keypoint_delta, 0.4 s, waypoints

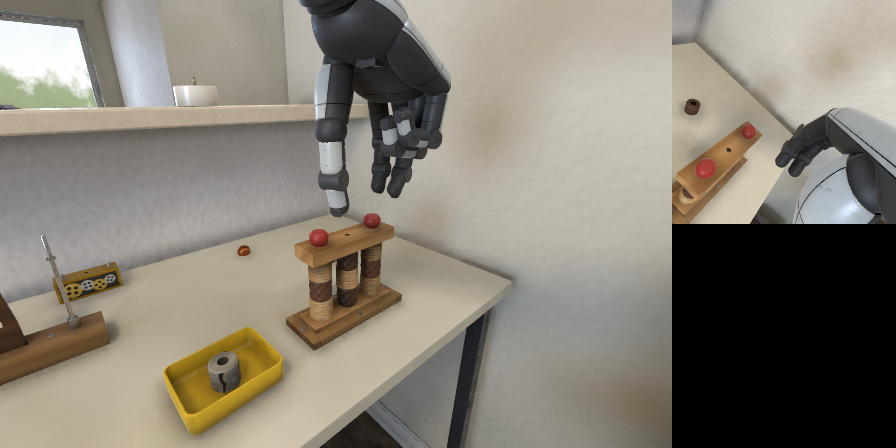R 34 97 374, 0 100 0, 63 0 78, 79, tips 21 16 177, 34 117 178, 9 117 178, -14 57 94, -30 55 85. Base. Camera 360, 0 36 93, 100 1 0

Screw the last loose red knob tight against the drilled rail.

done
